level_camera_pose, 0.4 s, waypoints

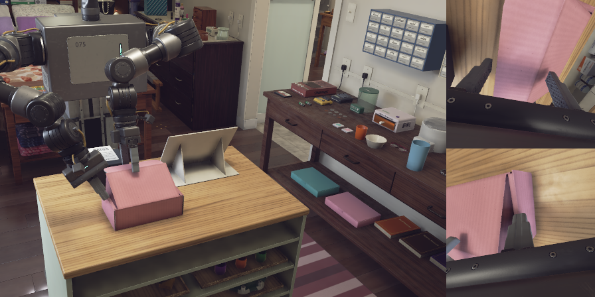R -288 691 1101, 48 88 4, -74 43 -52, 0. L -233 649 1209, 15 95 -27, 46 -31 -83, 88. Base. Camera 771, 3 43 90, 100 -7 0
R428673525548588504426543448000 L442662552515595473546469417088 B500500500

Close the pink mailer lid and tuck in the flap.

R428676525548588505426543448000 L443662550515595473547469417085
